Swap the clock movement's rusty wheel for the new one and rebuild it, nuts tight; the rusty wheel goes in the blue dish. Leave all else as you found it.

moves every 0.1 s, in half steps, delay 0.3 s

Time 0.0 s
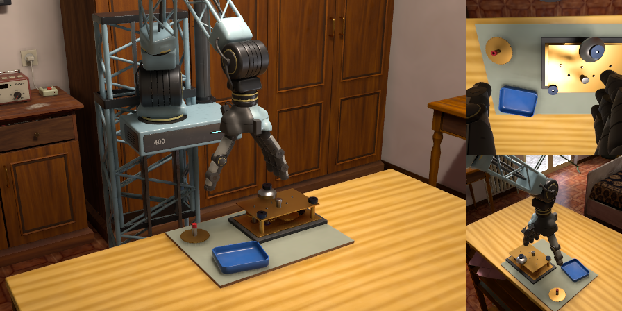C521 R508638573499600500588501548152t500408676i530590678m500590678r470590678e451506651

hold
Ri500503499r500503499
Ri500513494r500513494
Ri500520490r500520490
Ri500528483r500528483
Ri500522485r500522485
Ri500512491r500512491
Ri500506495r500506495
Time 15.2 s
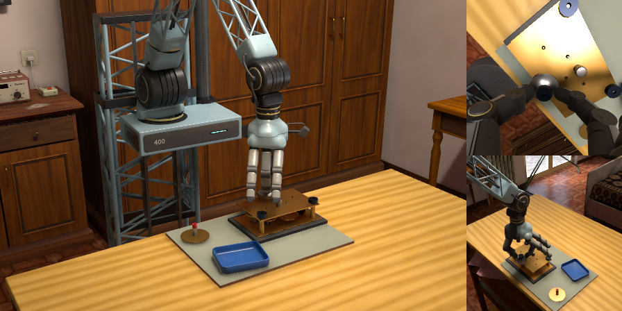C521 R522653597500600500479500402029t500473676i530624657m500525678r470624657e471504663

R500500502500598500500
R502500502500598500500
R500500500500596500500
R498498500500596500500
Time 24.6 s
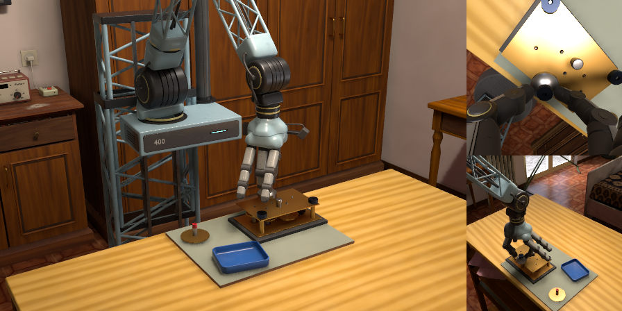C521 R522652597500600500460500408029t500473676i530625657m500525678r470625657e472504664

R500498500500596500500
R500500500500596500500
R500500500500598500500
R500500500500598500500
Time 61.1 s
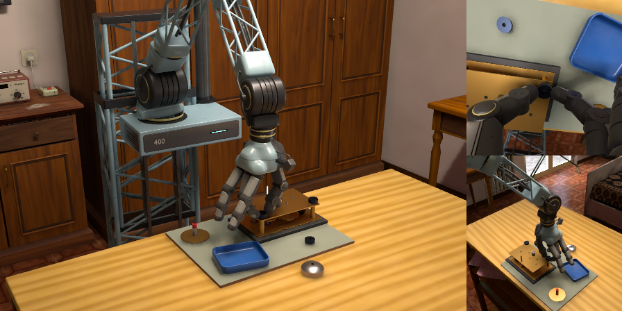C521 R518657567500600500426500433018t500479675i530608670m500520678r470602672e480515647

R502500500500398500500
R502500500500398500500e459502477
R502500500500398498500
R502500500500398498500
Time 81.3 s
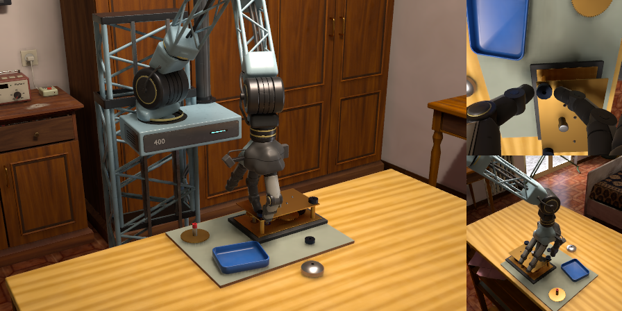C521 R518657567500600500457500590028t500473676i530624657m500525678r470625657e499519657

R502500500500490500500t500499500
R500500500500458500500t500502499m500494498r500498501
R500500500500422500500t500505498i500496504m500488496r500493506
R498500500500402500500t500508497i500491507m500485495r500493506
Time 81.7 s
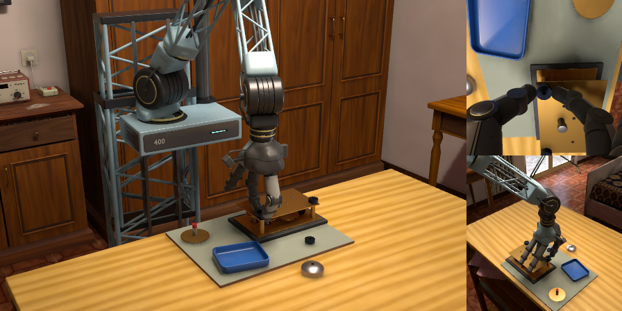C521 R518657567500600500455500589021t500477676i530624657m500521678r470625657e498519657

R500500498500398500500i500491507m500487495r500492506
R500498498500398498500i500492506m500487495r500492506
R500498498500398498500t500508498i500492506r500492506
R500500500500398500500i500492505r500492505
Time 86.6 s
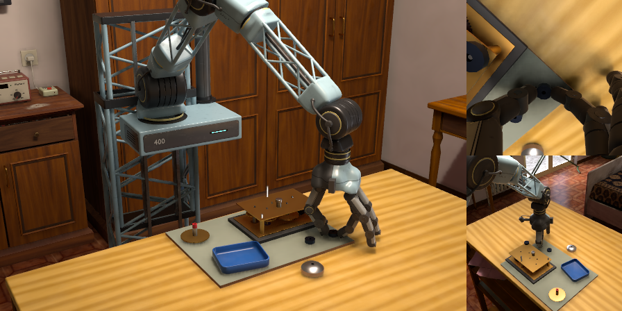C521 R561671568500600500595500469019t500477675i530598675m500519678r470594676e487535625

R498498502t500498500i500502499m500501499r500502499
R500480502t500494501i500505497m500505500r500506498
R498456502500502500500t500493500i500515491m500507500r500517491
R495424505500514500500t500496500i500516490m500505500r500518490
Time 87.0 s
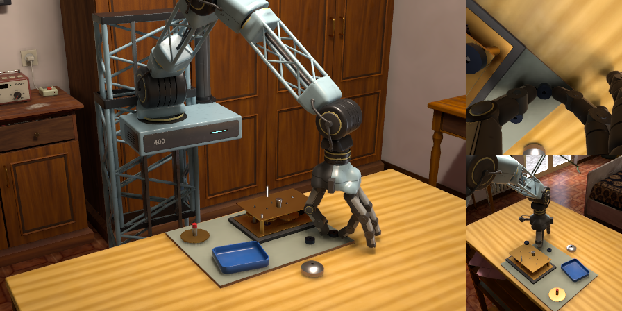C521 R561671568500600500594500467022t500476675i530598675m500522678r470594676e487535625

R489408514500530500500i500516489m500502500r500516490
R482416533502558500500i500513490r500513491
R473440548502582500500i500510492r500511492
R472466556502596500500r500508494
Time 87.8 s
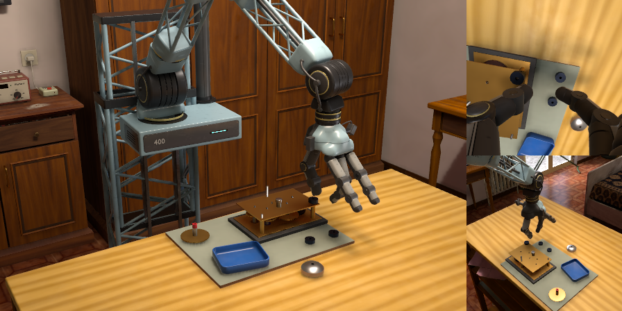C521 R556650578501600500557499418033t500471675i530624658m500527678r470624658e483520641

R488508522500536500500
Rr500501499
Rr500503497
Rr500503497
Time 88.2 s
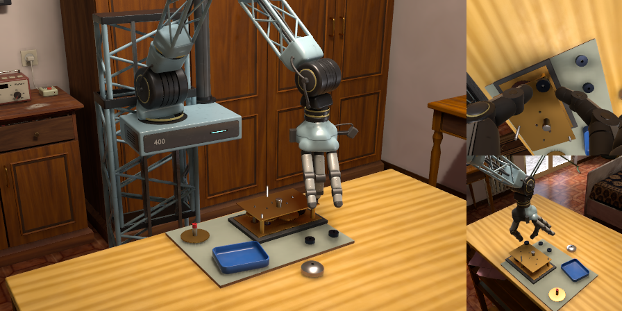C521 R551651587500600499505499400033t500471675i530624657m500527678r470623659e484514651

R500500500r500505496
R500510498r500503497
R500522498
R500528500r500504496
R500526500
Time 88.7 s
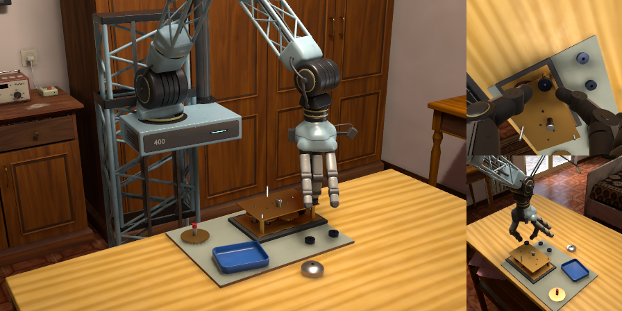C521 R550652587500600500504500400033t500471675i530624657m500527678r470621660e484514652

R500516500r500505496
Rr500505496
hold
Rr500501499
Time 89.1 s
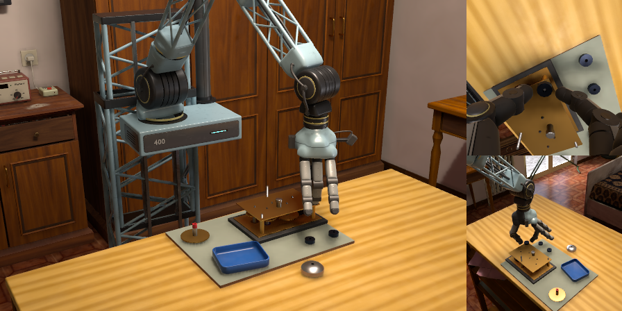C521 R551656587500600500504500400033t500471675i530624657m500527678r470620661e486516650

Rr500501499
Rt500502500m500498500
Rt500504500m500496500
R500500500500498500500
R500500500500496500500t500504500m500496500
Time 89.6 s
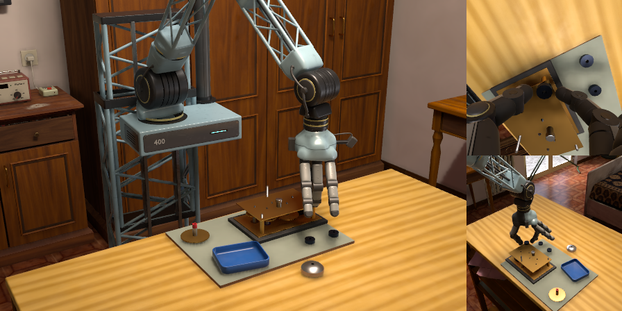C521 R551657587500600500504500400033t500471675i530624657m500527678r470623658e486516650

R500500500500496500500t500504500m500496500
R500500500500496500500t500504500m500496500
Rt500504500m500496500
R500500500500496500500t500504500m500501500
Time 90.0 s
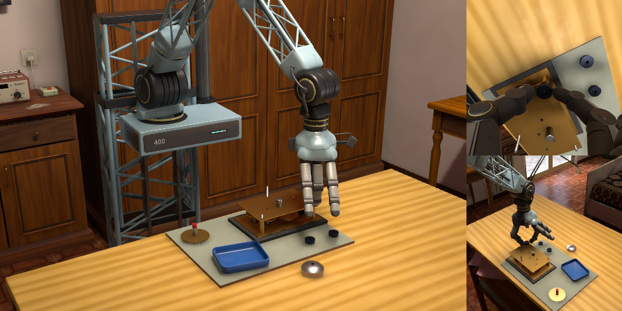C521 R551657587500600500506500400023t500476675i530624657m500522678r470623658e486516650

R500500500500478500500t500503499i500499501m500495498r500501499
R500500500500442500500t500507497i500494505m500487495r500497502
R498500500500430500500t500510496i500493506m500480493r500493506
R498500500500454500500t500510496i500492506m500482493r500491507
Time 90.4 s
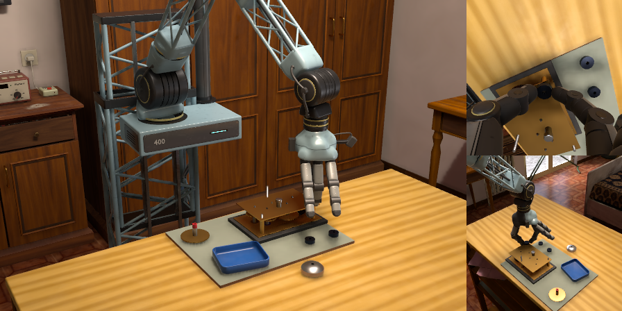C521 R551657587500600500509500400021t500478676i530624657m500522678r470623658e486516649

R498500500500484500500t500511496i500492506m500482493r500493505
Ri500492506r500494504
Ri500492505r500494504
R500500502500496500500i500492505m500483494r500493504
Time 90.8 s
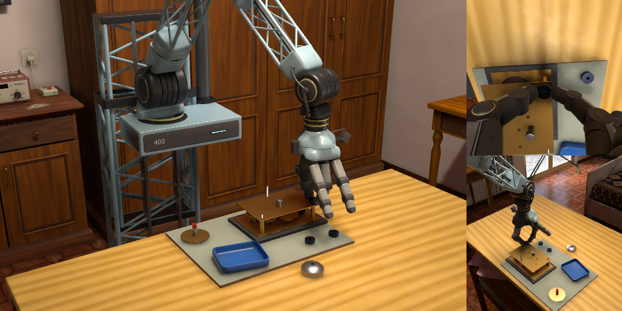C521 R551657587500600500544500410017t500479675i530615664m500519677r470613667e483517647

R500500502500464500500t500510496i500492505m500484494r500493504
R498500500500428500500t500509497i500492505r500495503
R498500500500404500500i500492504r500494503
R498500500500398500500m500484494
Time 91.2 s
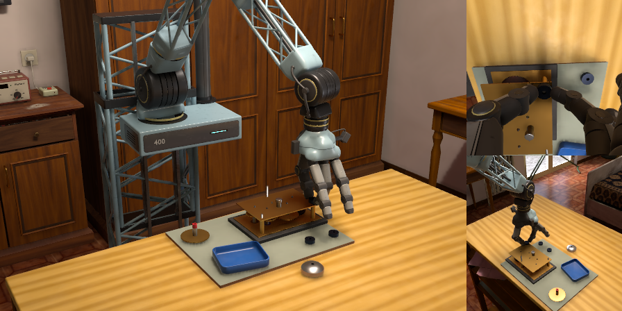C521 R551657587500600500551500414017t500479675i530606671m500519677r470605672e482517646

R498500500500396498500i500496502
R498500500500396498500i500496502r500497501
R498500500500398500500m500485495r500496501
R500500500500398500500
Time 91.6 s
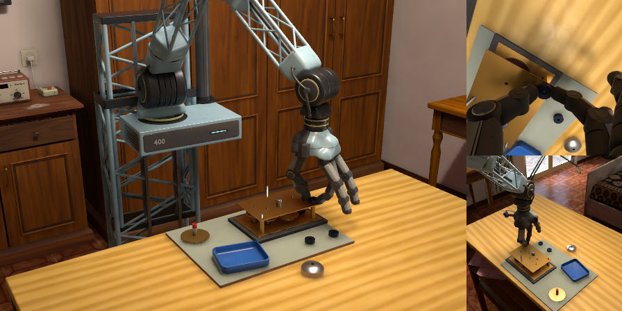C521 R551657587500600500591500458017t500479675i530598675m500519677r470599674e478517642

R500500500500398498500e464514463
R500498500498398498500
R500500500498398498500
R500500500498396500500
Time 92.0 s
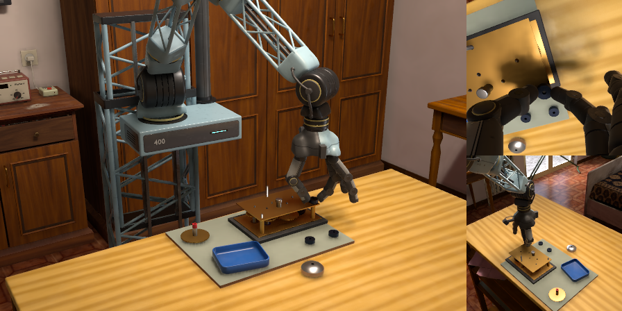C521 R550657587499600500596500528017t500479675i530595676m500519677r470595676e472519636

R500498500500396500500
R500500500500398500500
R500500500500398498500
R500500500500398498500
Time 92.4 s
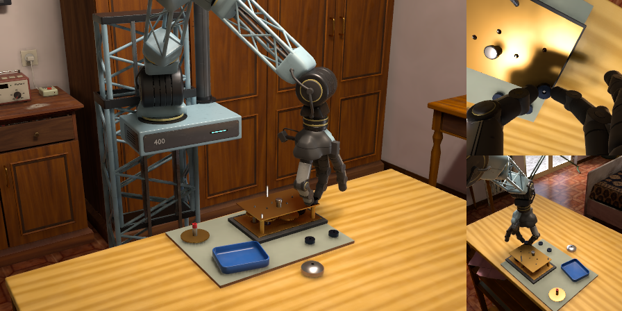C521 R550657587500600500554500584017t500479675i530595677m500519678r470595676e465522629

R500500500498398498500
R500500500498398500500e464532461
R500498502498398500500
R500500500500406500500
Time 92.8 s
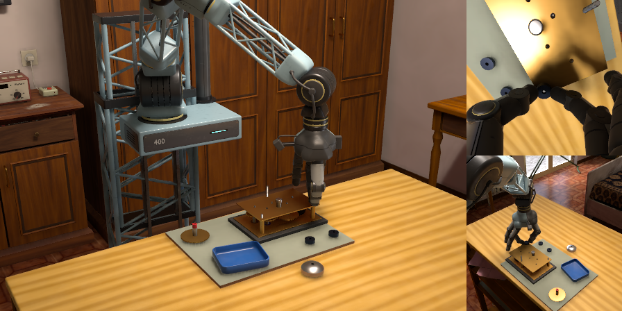C521 R550657587500600500477500597017t500479675i530595677m500519678r470595676e457528620

R500500500500440498500
Rt500507498i500501499m500489496
Rt500504499i500506497m500494498r500505498
Ri500510495r500510496
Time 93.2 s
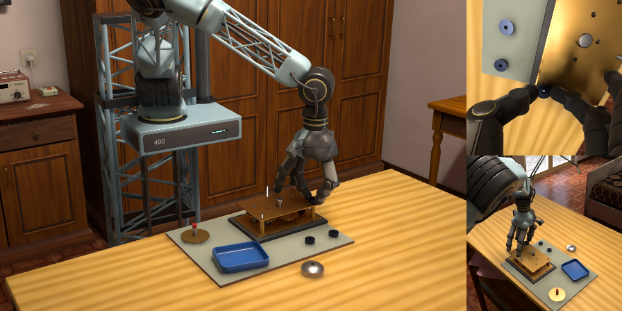C521 R550657587499600500427500568016t500479675i530595677m500518678r470595676e452533615

Ri500511494r500511495
Rt500502499i500501499m500497499r500501499
R500500500500502500500t500500499i500493503m500499500r500494503
R500500500500504500500t500499500i500492504m500500499r500492503
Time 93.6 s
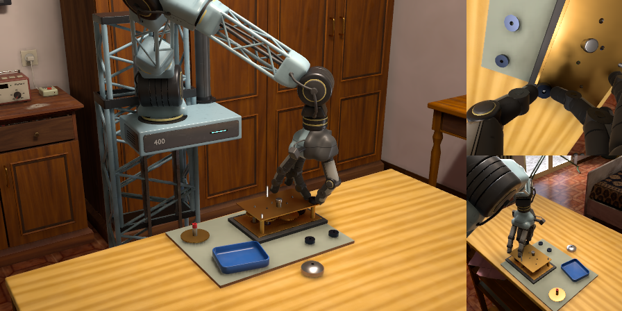C521 R550657587500600500425500566017t500479675i530603672m500519678r470604672e451534614

Rm500501500r500494502
R500500500500528500500t500499500r500497501
R500500500502564502500t500498500m500501500
R500500502502592502500t500496500m500503500
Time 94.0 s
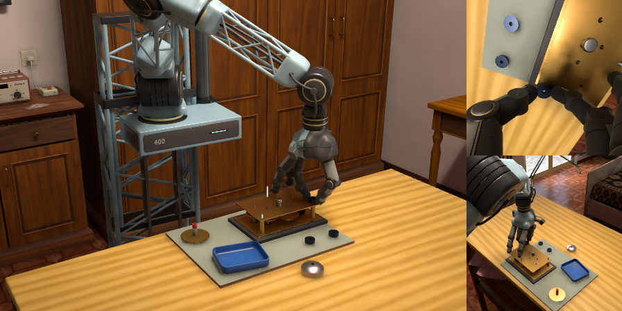C521 R550657587500600500426500567019t500478675i530598675m500520678r470598675e451534614

R500500500502600502500t500496500
R498498500500602500500
R500498500500602500500t500499500i500506497r500507497
R500498500500602502500i500515492m500501500r500517491
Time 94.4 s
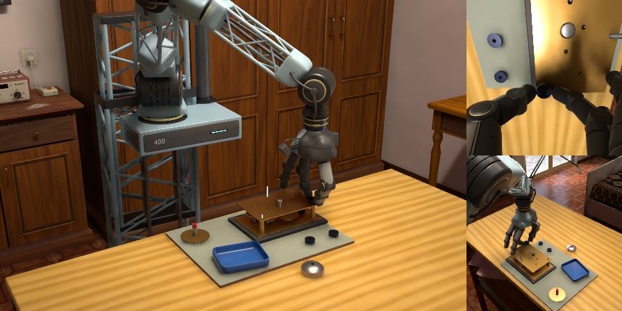C521 R550657587500600500471499596025t500474675i530596675m500523678r470596675e456529620

R500500500502602502500i500517490r500520488e531480530
R500500500502602500500i500516489r500518488
R500500500500602500500i500514490r500513491
R500498500500600502500i500510492r500508494
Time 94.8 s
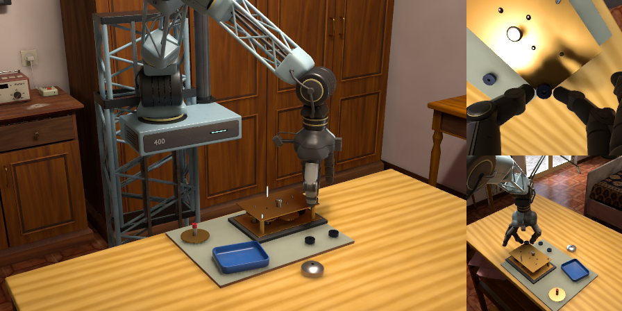C521 R550657587500600500533500595028t500473676i530606671m500524678r470607670e462525626

R502498502502600502500i500507495r500504497
R500500500502602500500
R498500500500602500500i500505496r500501499
R500500500500600502500i500504496r500502498
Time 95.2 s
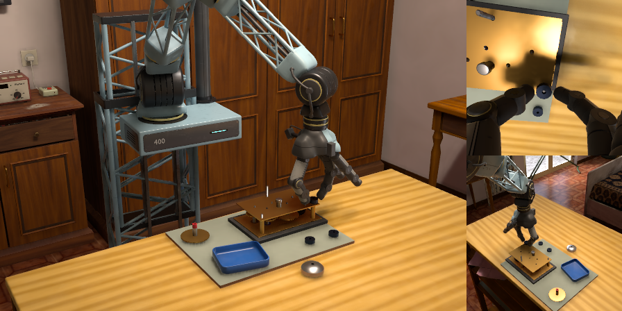C521 R550657587500600500586500551028t500473676i530622659m500524678r470623658e468521632

R500498500500600502500i500502498
R500500500502602500500e526494525
R500500502500602500500r500503497
R500500502500602502500
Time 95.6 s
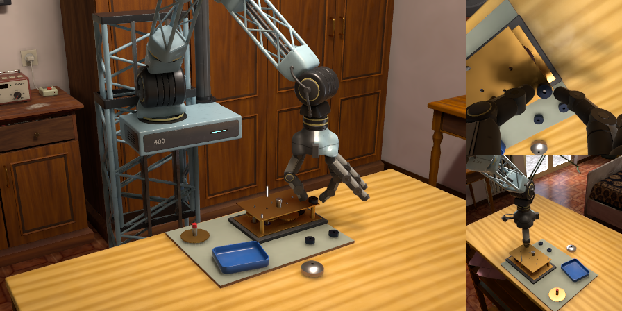C521 R551657587500600500598500482028t500473676i530624657m500524678r470623659e474518639

R500500502500600502500
R500500500500600500500
R498500500500602500500
R500500500500602500500
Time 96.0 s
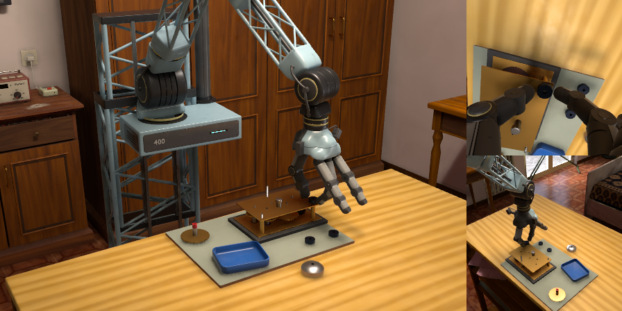C521 R551657587500600500563500422028t500473676i530625657m500524678r470623659e480517644

R502500500500602500500e525500523
R500500500500600500500
R500500500500600500500
R500500500500590502500
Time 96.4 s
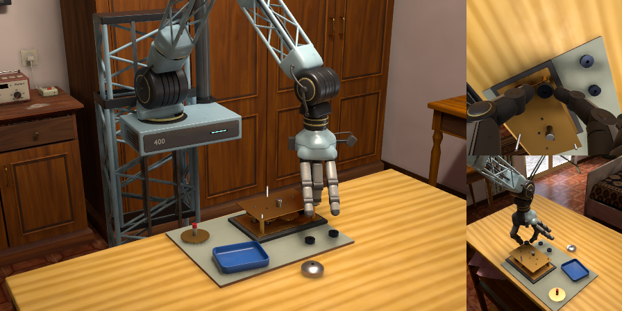C521 R551657587500600500497500400028t500473676i530625657m500524678r470622659e486516650

R500500500500554502500
R500500500500520500500
hold
hold
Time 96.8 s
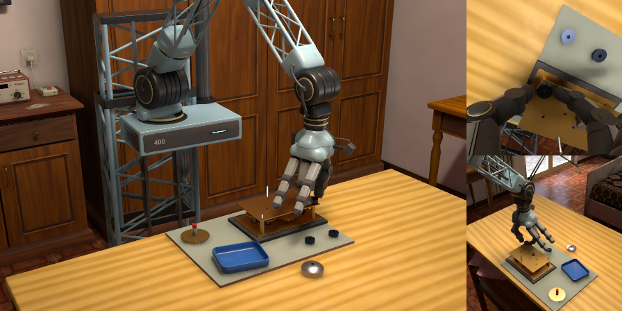C521 R551657587500600500436500423028t500473676i530625657m500524678r470622659e491516655

R500500500500496500500t500502500m500498500r500502498
Rt500504500m500495500
R498502500500496500500
R500502500t500504500m500495500
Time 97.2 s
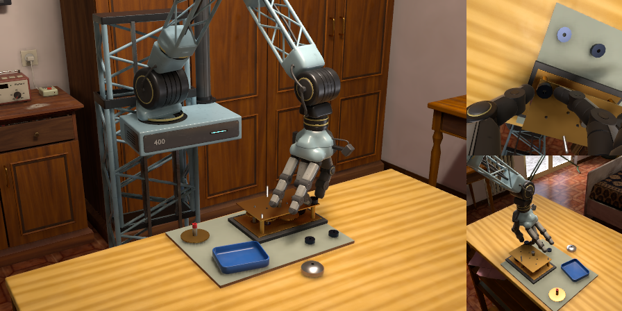C521 R551657587500600500434500425028t500473676i530625657m500524678r470622659e492516655

R500500500500496500500t500504500m500499500
R500500500500490500500t500499500
R500500500500458500500t500502499i500498501m500494498r500502498
R500500500500424500500t500505498i500493506m500488496r500499501
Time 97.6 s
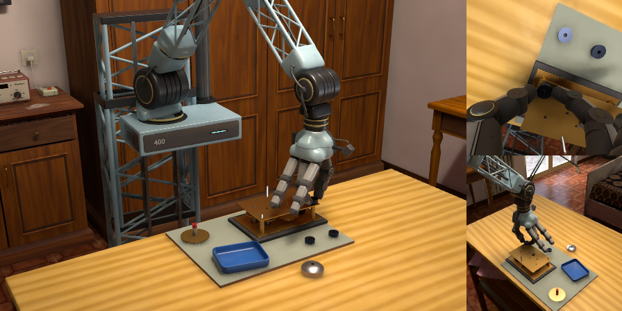C521 R551657587500600500436500423020t500477676i530625657m500521678r470621660e492516655

R500500500500404500500t500508497i500493506m500485494r500495504
R500500500500400500500i500492506m500486495r500492506
R500500500500400500500i500492506r500491506
R500498500500400498500i500492506r500492506
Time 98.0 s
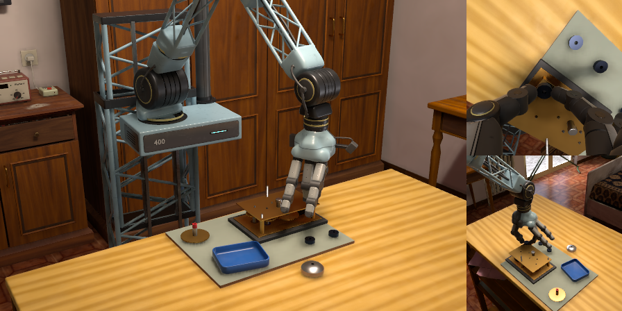C521 R551657587500600500467500406019t500477675i530621660m500520678r470620661e490516653

R500498502500400498500i500492505r500492505
R500500502500400498500i500492505r500492505
R500500502500400500500i500492505r500496502
R500498502500400500500i500492505r500495502
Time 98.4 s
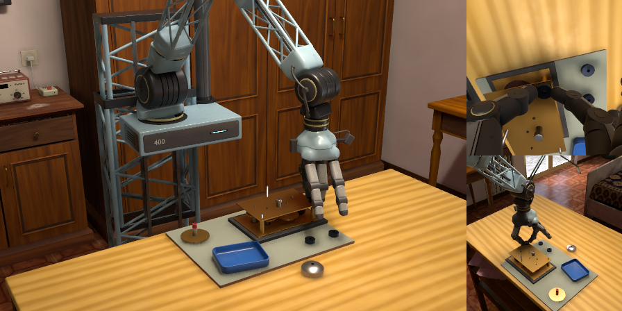C521 R551657587500600500543500410018t500478675i530610668m500519678r470609669e483516647

R500498502500398500500i500492504r500495502
R500498502500398498500r500494503
R500498502500396498500i500496502r500494503e464510463
R500498502500396500500i500496501r500495502
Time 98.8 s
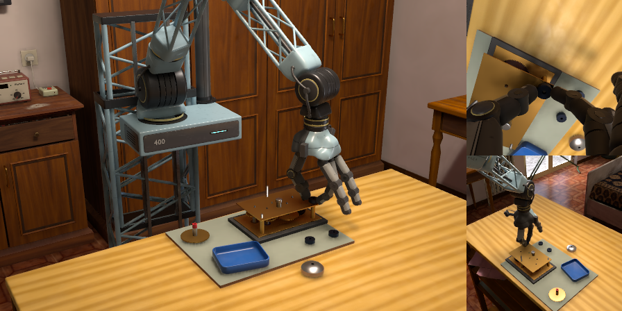C521 R551657587500600500591500459018t500478675i530600674m500519678r470601673e477518641

R500500502500394500500
R498500502500394500500
R498500500500396498500
R498500500500396498500
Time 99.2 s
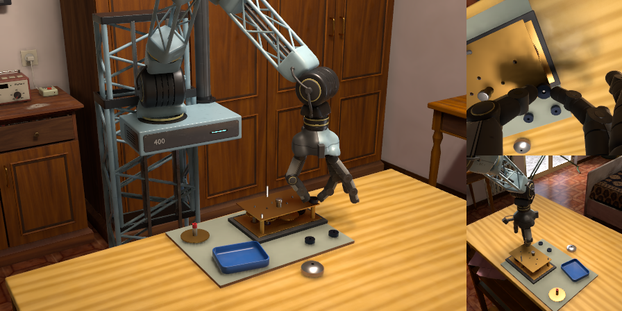C521 R551657587499600500595501530017t500478675i530594676m500519678r470595676e471520635

R498498500498396498500
R498500500498394498500
R500500500500394500500
R500500500500396500500
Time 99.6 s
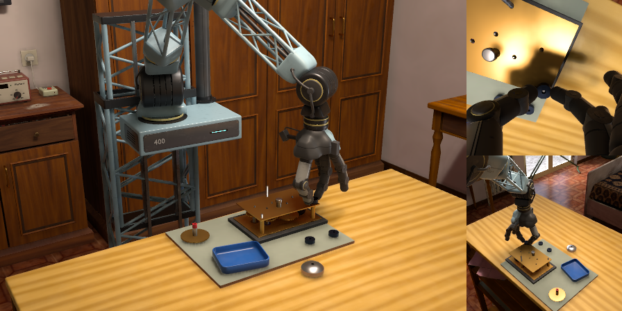C521 R551657587500600500551500586017t500478675i530594676m500519678r470595676e464523628

R500500500500398500500
R498498500498400498500e462532461
R500500500498400498500
R500500500500408498500
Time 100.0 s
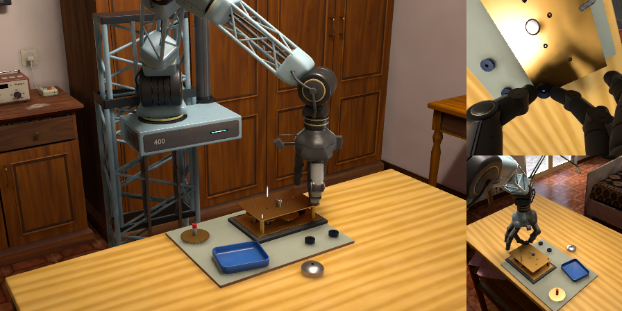C521 R550657587499600500489500599017t500478675i530594676m500518678r470595676e459527623

R500500500500442500500
R500500498500478500500t500505499i500501500m500491497
Rt500504499i500505498m500493497r500504498
Rt500503499i500508497m500494498r500508497
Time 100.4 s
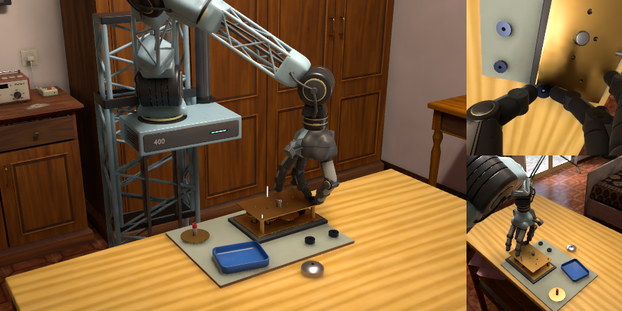C521 R550657587500600500430500572017t500478675i530594676m500518678r470595676e452533615

Ri500509496r500509496
Rt500501500i500502499m500497499r500501499
R500500500500502500500t500499500i500494502m500499500r500493503
R500500500500504500500i500493503m500500499r500493503
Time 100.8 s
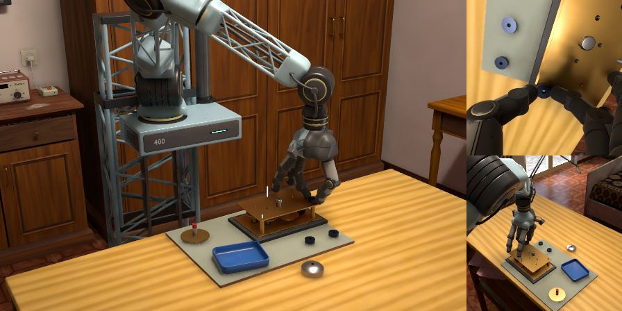C521 R550657587500600500428500569017t500479675i530600674m500519678r470601674e451534614

R500500500500504500500t500499500m500500499
R500500500500528500500t500499500m500501500
R500500500500564500500t500498500m500501500
R500500500502592500500t500496500m500503500
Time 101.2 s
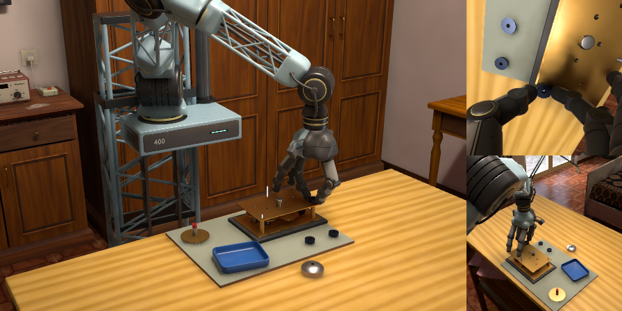C521 R550657587500600500429500571019t500477675i530597675m500520678r470596675e451534614

R500500500502600500500t500497500m500503500
R498500500502602502500m500502500
R500500502500602502500i500511495m500502500r500511495
R500500500500602502500i500520489r500517491
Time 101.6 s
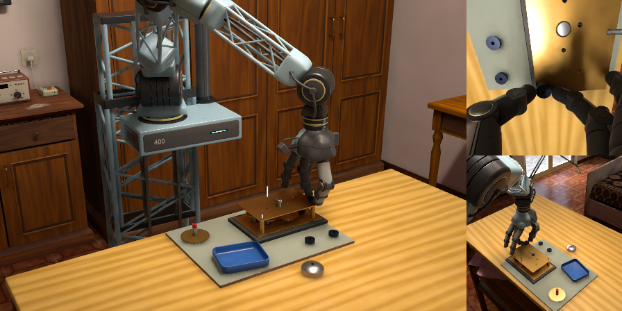C521 R550657587500600500476500597025t500474675i530596675m500523678r470596676e456529620

R500500500502602500500i500520488r500517490e529480531
R500500500502602500500i500515489r500515489
R500498500500602502500i500511491r500513490
R500498500500600502500r500510492
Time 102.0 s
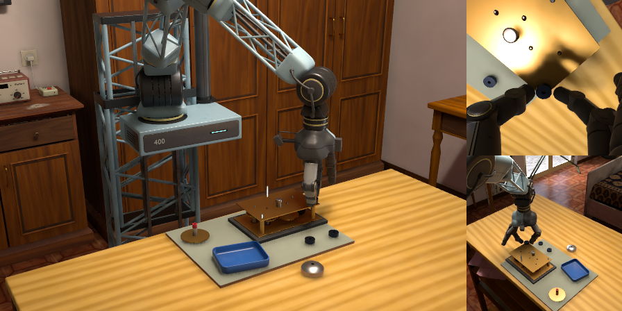C521 R550657587500600500537500593027t500474675i530610669m500524678r470608670e462524626

R500500500500600500500i500505496
R500500500502602500500
R500500502502602500500
R502498500502602502500r500501499e528490525
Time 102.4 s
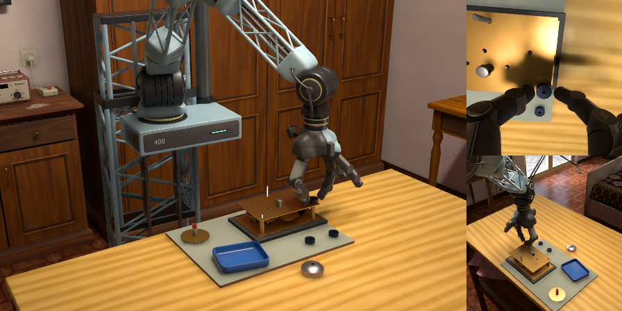C521 R551657587500600500589500546028t500474675i530623658m500525678r470623659e468521633

R500500502500600502500
R500500500500600502500
R500500502500600500500
R500498500500602500500
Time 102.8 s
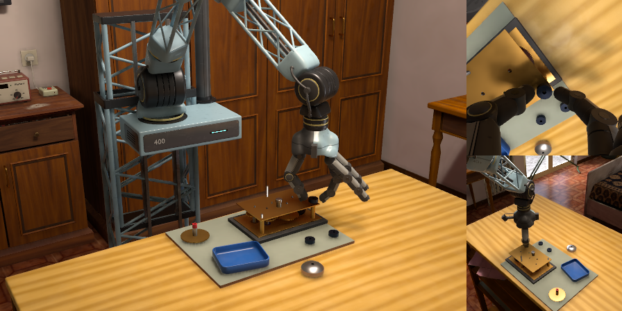C521 R551657587500600500595500468028t500474675i530625657m500525678r470624657e476518640

R500500500500602500500
R500500500500602502500
R500500502500600502500
R500500500500600500500
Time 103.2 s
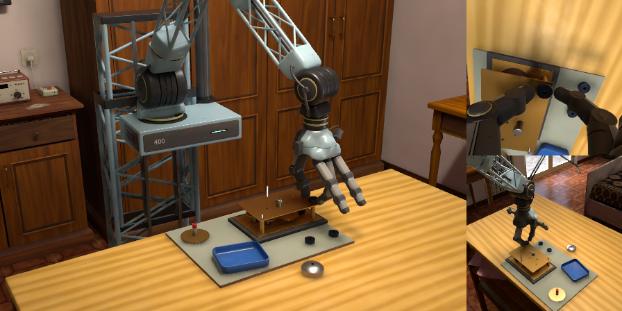C521 R551656587500600500559500419028t500474675i530625657m500525678r470624657e480516645

R500500500500602500500e523500522
R500500500500602500500
R500500500500602500500
R502500502500588500500
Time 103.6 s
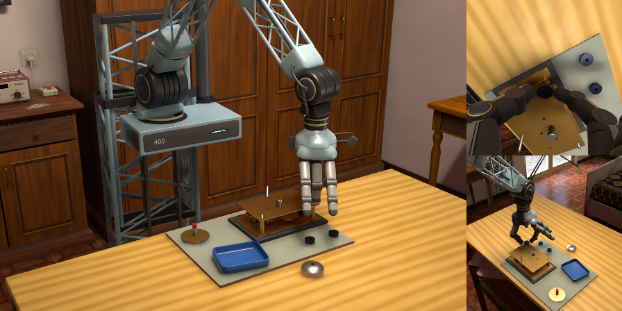C521 R551657587500600500492500400028t500474675i530625657m500525678r470624657e487516650

R500500500500554500500
hold
hold
hold
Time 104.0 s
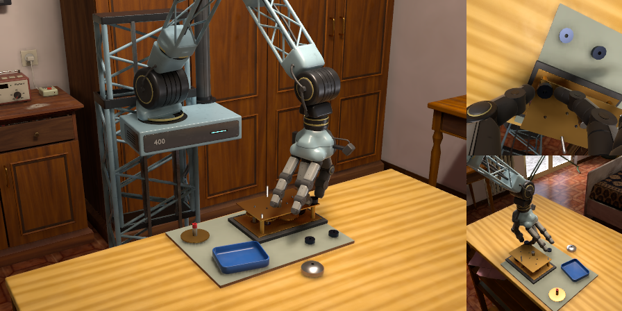C521 R551657588500600500433500426028t500474675i530625657m500525678r470624657e491516655

hold
R500500500500496502500t500503500m500496500
hold
R500502500500496500500t500504500m500496500
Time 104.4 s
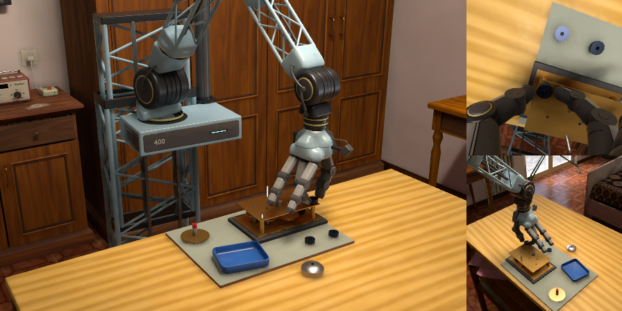C521 R551657587500600500430500428028t500474675i530625657m500525678r470624657e492516656

Rt500504500m500496500
R500500500500490500500m500501500
R500500500500458500500t500501500m500497499
R500500500500422500500t500503499i500495504m500492497r500496504
